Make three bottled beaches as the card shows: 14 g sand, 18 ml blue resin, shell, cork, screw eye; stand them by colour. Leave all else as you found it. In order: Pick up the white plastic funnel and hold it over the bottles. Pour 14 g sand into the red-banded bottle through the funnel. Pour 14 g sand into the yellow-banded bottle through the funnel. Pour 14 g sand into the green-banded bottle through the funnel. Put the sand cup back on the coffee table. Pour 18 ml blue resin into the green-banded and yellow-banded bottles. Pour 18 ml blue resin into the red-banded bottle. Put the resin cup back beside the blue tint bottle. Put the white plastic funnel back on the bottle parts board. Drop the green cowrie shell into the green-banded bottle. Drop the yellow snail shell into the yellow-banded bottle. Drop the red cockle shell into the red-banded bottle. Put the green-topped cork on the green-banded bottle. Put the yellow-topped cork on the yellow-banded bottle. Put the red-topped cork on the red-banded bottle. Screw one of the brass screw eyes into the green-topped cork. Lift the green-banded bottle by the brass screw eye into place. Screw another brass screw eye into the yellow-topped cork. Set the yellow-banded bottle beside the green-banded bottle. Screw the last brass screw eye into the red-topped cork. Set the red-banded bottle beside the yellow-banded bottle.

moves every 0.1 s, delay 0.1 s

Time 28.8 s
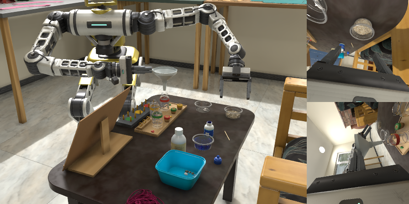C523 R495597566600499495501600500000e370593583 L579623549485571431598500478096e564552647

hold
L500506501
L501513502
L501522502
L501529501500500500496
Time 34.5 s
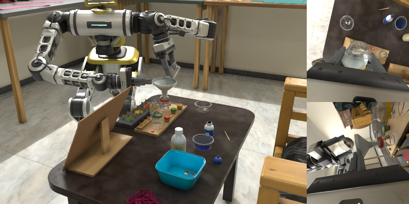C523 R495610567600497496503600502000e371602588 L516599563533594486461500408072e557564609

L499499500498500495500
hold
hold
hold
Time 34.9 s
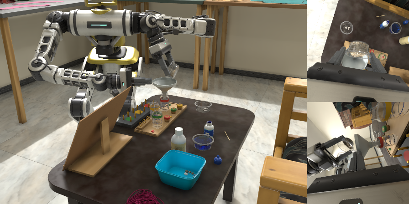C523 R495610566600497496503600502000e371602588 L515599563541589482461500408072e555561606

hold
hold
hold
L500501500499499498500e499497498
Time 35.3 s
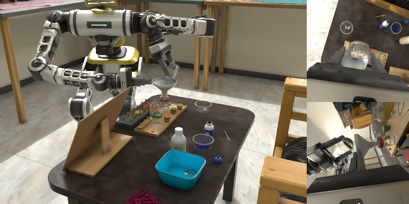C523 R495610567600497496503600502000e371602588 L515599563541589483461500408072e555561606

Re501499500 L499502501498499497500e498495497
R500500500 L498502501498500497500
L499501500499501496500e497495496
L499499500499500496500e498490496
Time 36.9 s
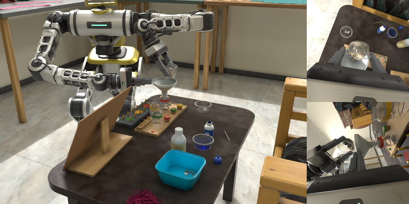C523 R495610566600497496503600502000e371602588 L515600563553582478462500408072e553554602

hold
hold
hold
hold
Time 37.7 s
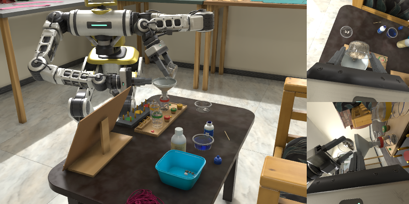C523 R495610566600497496503600502000e371602588 L515600563553582478462500408072e553554602

hold
hold
hold
hold
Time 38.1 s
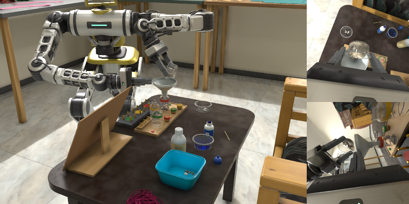C523 R495610566600497496503600502000e371602588 L515600563553582478462500408072e553554602

hold
hold
hold
hold
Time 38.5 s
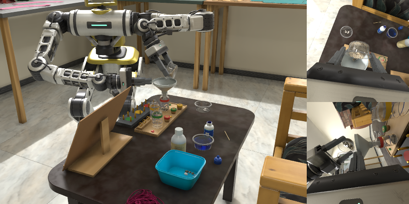C523 R495610566600497496503600502000e371602588 L515600563553582478462500408072e553554602

L500500500499500498500
L500499500499500497500
L499499500499500497500e497493496
L499499500499500498500e497492497
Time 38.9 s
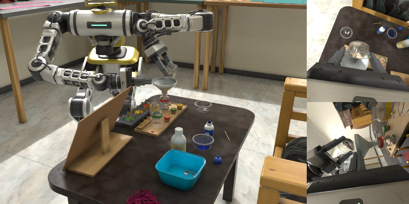C523 R495610566600497496503600502000e371602588 L515600563555581477462500408072e552554601

L499500500499500499500e498496498
hold
hold
hold
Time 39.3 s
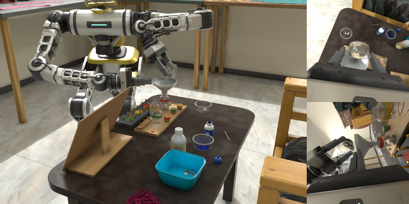C523 R495610566600497496503600502000e371602588 L514600563556579476462499408072e551552600

hold
hold
hold
hold
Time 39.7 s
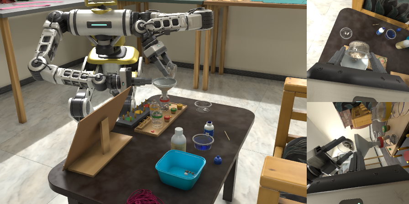C523 R495610566600497496503600502000e371602588 L514600563556579476462499408072e551552600

hold
hold
hold
hold
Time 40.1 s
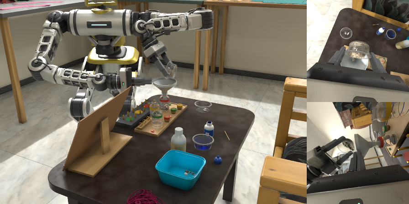C523 R495610566600497496503600502000e371602588 L514600563556579476462499408072e551552600

hold
hold
hold
L500499500500500499500
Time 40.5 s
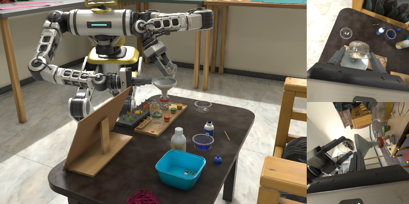C523 R495610566600497496503600502000e371602588 L514600563556579476462499408072e551552600

L500499500499500498500
Le497496498
L500500500500500499500
hold
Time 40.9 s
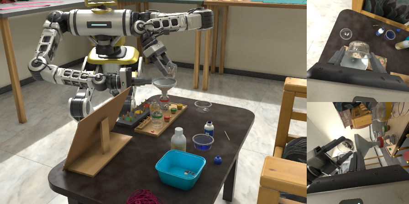C523 R495610566600497496503600502000e371602588 L514600563558578476462499408072e551551600

hold
hold
hold
hold
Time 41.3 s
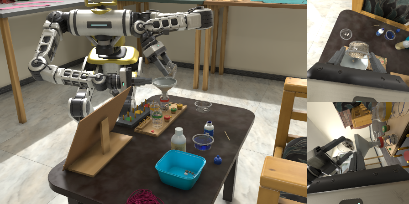C523 R495610566600497496503600502000e371602588 L514599563558578476462500408072e551551600

hold
hold
hold
hold
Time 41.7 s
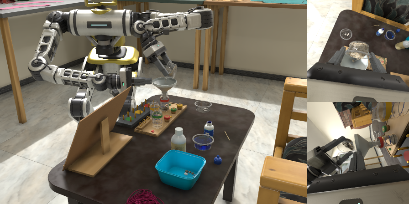C523 R495610566600497496503600502000e371602588 L514599563558578476462500408072e551551600

hold
hold
hold
hold
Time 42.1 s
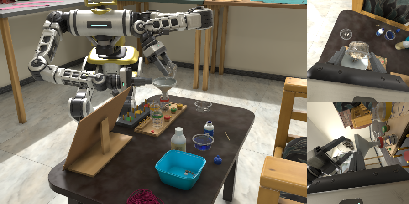C523 R495610566600497496503600502000e371602588 L514599563558578476462500408072e551551600

hold
L501501500502500506500e505498509
L502501499505500512500e511497518
L503501499507500516500
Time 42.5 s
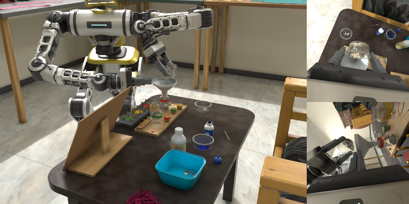C523 R495610566600497496503600502000e371602588 L515600563555580477462499408072e552550601

L503501499507500518500
L503501499506500517500
L502500499505500513500
L501500499503500507500
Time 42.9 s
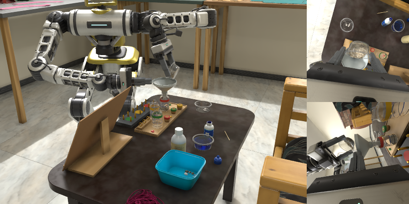C523 R495610566600497496503600502000e371602588 L516600563533593486462499408072e557552611

hold
hold
hold
hold
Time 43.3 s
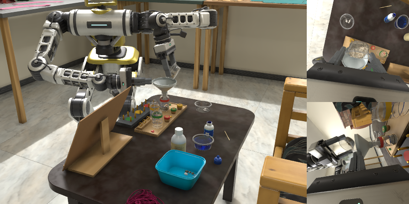C523 R495610566600497496503600502000e371602588 L516600562527596489462500407072e558553613

hold
hold
hold
R500496500 L499494500
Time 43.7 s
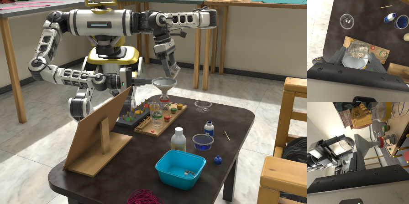C523 R495610566600497496503600502000e371602588 L516600562527596489462500407072e558553613

R500491500 L499488500
R499484500 L500480500
R500480500500500499500 L500475500
R500479500 L500473500
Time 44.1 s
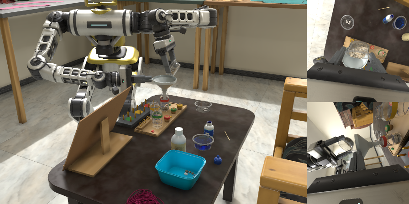C523 R495606566600497496503600502000e370600587 L516595562527596489462500408072e558552612

R499481498 L500475499501501500500e497488498
R497485493 L497482493501503500500
R494491488 L493490486500506500500
R491497482 L490496479500509500500
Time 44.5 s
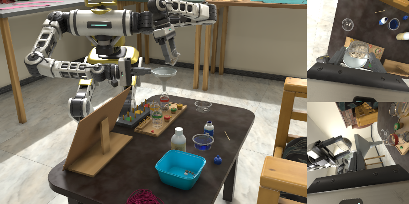C523 R494598565600496496504600502000e369594584 L515585561527596489460500408072e556547611

R489500477 L488499475500511500500
R488501475 L486500472499512500500
R487500474 L485500471499512500500
R488500476 L486500473500511500500
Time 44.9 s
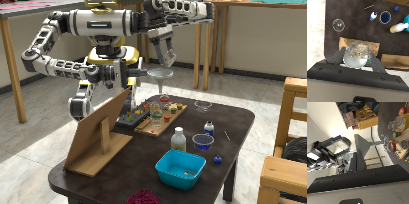C523 R489597556600496496504600502000e367590582 L510584551524596485446500416072e552545603

R489500479 L488500476499510500500
R492500484 L490500482499508501500
R495500489 L493500489500505500500
R498500495 L497500495500503500500
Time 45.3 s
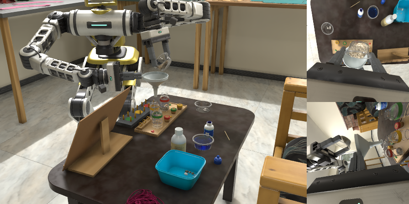C523 R485597546600496496504600502000e366586581 L504584540521596481434500425072e547544597

hold
hold
L500500500
hold
R500503500 L500503500499500499500
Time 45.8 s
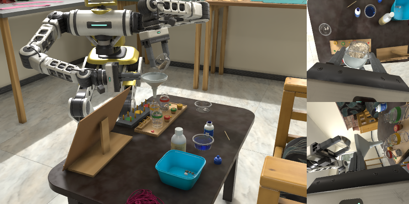C523 R484597545600496496504600502000e366586581 L504584539521596480432500427072e546544596

R500506500 L500506500498500497500
R500510501500500501500 L500511501496500496500
R500513501 L499515501495500495500
R501515500 L499518501494500494500e499500499
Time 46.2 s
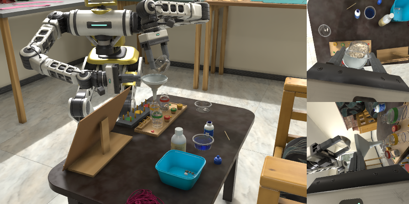C523 R484600545600497496503600502000e367587581 L504587539524594477432500427072e546544596

R500516499 L499519501493500493500e498500498
R500515500 L499518501493500492500e498504496
R500514500 L498518501494500492500
R500511500 L498514501494500493500
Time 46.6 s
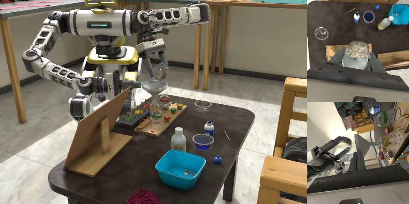C523 R484606545600497496503600502000e368591582 L503595539534588468432500427072e546546595

R500507499 L499509501495500494500
R500503500 L500505500496500496500
L500502500497500498500
hold
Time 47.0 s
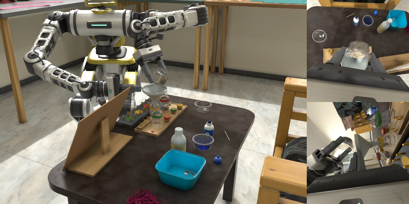C523 R484610545600497496503600502000e369593583 L503599540542582461432500427072e544547593

L499500500500500499500
hold
L500500500
hold
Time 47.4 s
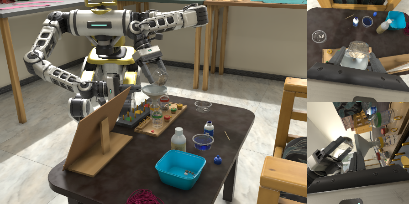C523 R484610545600497496503600502000e369593583 L502600540543581460432500427072e544547592

hold
hold
hold
L500499501499500500500
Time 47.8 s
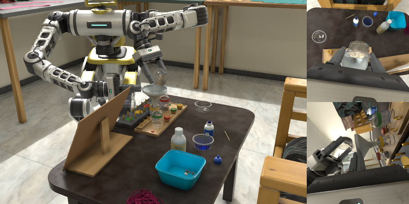C523 R484610545600497496503600502000e369593583 L503600540543581460432500427072e544547592

L500499501498500499500
L500500500498500498500
L499500500498500497500
L499500501498500497500
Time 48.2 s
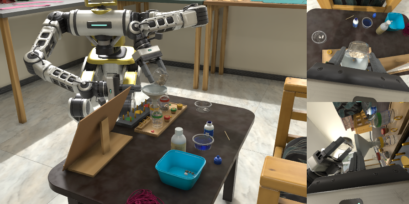C523 R484610545600497496503600502000e369593583 L503599540544580458432499427072e544547592

L500499501498500497500
L500499501497500497500
L499500501497500497500
L499500500498500498500
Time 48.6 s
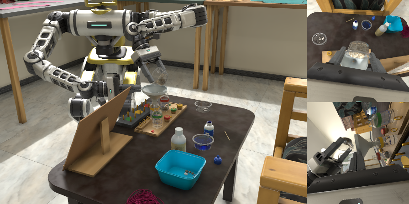C523 R484610545600497496503600502000e369593583 L502599540548576456432500427072e543547591

L500500500499500498500
hold
hold
hold
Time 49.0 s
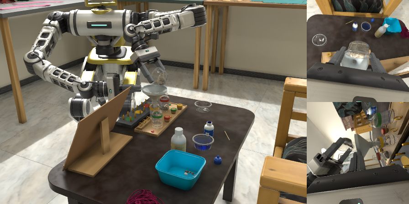C523 R484610545600497496503600502000e369593583 L502599540550574454432500427072e542547590

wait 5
L500499500499500499500
L499499500498500498500
L499499500498500498500
L500500501498500498500
L500500501
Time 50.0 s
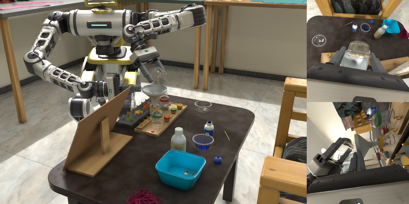C523 R484610545600497496503600502000e369593583 L502599540551571452432500427072e541547589

hold
hold
hold
hold
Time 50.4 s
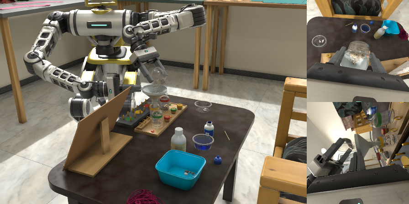C523 R484610545600497496503600502000e369593583 L502599541552570452432500427072e541547589

hold
hold
hold
hold
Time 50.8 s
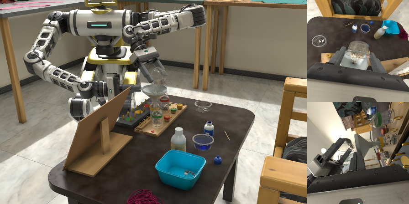C523 R484610545600497496503600502000e369593583 L502599540552570452432500427072e541547589

hold
hold
hold
hold
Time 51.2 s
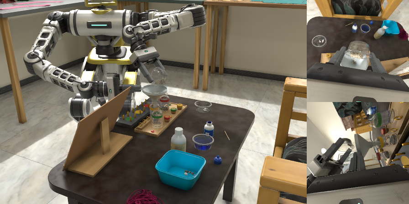C523 R484610545600497496503600502000e369593583 L502599540552570452432500427072e541547589

hold
hold
L501501499504500505500
L502501498509500510500
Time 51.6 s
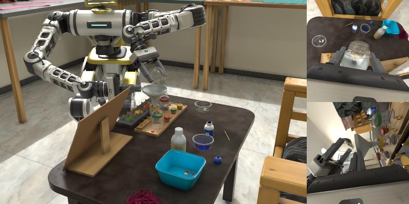C523 R484610545600497496503600502000e369593583 L502599540552570452432500427072e541547589

L503501498512500513500
L502501498512500514500
L502501498511500513500
L502501498510500511500
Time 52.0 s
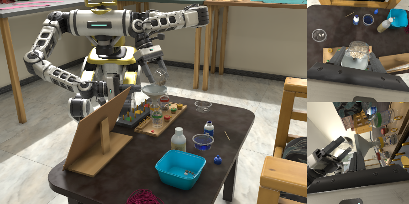C523 R484610545600497496503600502000e369593583 L503599540538585465432500427072e545548594

L501501499506500506500
hold
L500500500
hold
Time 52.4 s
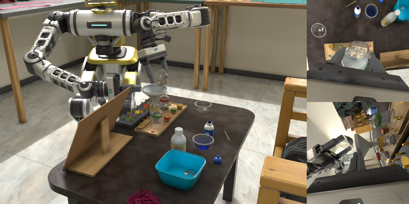C523 R484610545600497496503600502000e369593583 L503600539529592473432500427072e547548595

hold
hold
hold
hold
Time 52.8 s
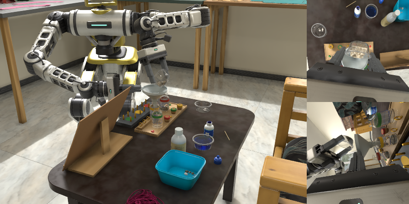C523 R484610545600497496503600502000e369593583 L503600539529592473432500427072e547548595

R500496500 L500494500
R500491500499500499500 L500488500
R500484500 L500481500
R500480500500500500500 L500475500e498489501
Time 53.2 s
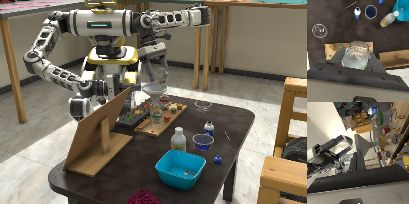C523 R484608545600497496503600501000e369592583 L503597539529592473432500427072e547548595

R500479500 L500473500e497487501
R500481499500501500500 L500475498500501500500
R501486495500504500500 L500482491500504500500
R502491490500508500500 L500489484500508500500
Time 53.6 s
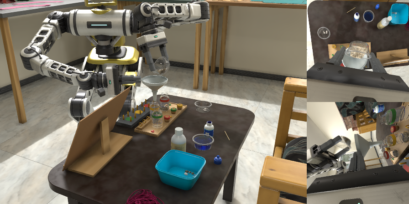C523 R484599545600497495503600501000e367587581 L503586539529592473431500427072e546543596

R504496485500512500500 L501495477500511500500
R504499482500514499500 L501499473500514500500
R505501482500514499500 L500501472500515499500
R505501482500514500500 L500500474499513499500
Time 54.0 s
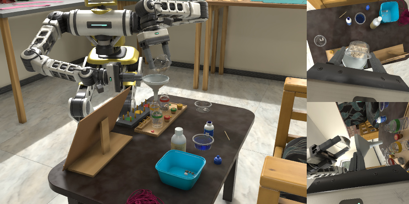C523 R486597539598496479504600501000e368591583 L504583529524592469421500439072e544543594

R503500485500511500500 L500500480499510500500
R502500491500508500500 L500500486499507501500
R501501495 L500500493500504500500
hold
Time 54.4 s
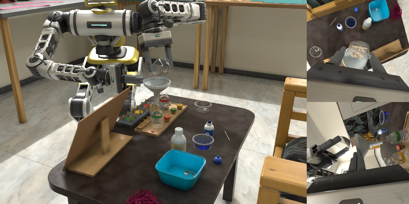C523 R487597533593497463504600500000e372598585 L503583520519592465412500453072e542544591

hold
hold
R501502500 L500503500498500500500
R501505499 L499506499497500499500
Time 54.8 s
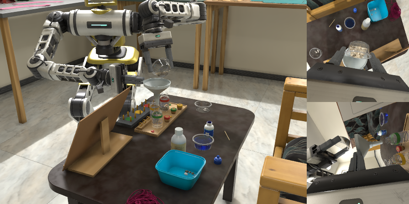C523 R487597532592496462504600500000e372598586 L503583520519592465411501454072e542544591

R500509499501500500500 L499511499496500498500
R500513499 L499515500494500497500e505503504
R500516500 L500519501492500496500e506504505
R500516500 L500519502491500496500
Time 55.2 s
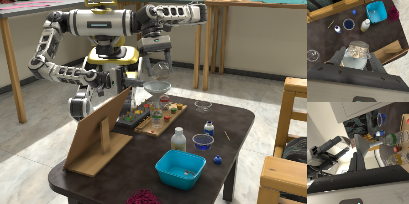C523 R487601532592497462504600501000e373600587 L503588520521589459411500454072e543545592

R500515499 L499519502491500495500
R500514500 L499518502491500495500
R500511500 L499514502492500496500
R500506500 L499509501493500497500
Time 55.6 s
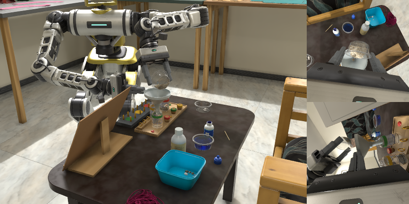C523 R487608532592497462504600501000e374604589 L503596520527580447411500454072e545548593

R500502500 L498504501495500497500
R500501500 L499502501497500498500
hold
hold
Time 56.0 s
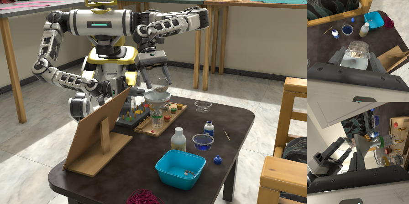C523 R487610532592497462504600501000e375604590 L502599521531574441411500454072e545550593

hold
hold
hold
hold
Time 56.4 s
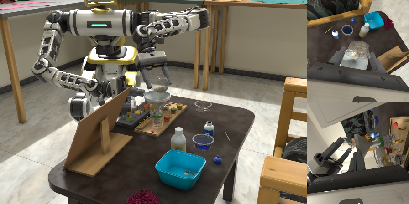C523 R487610532592497462504600501000e375605590 L502599521531574441411500454072e545550593

L500499501498500499500
L501498501497500498500
L501499501497500498500
L500500501497500498500
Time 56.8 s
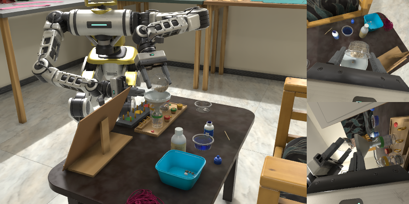C523 R487610532592497462504600501000e375604590 L503599521532572439411500454072e546550593

L500500501496500498500
L499499501496500498500
L500499501496500498500
L499500501497500498500
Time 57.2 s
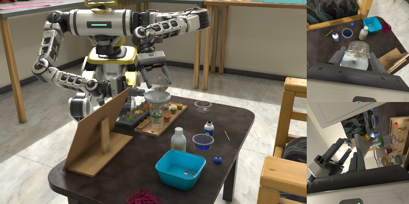C523 R487610532592497462504600501000e375604589 L503598521534568435411500454072e546551593

L500500500497500498500
L500500500
L500500500499500499500
hold
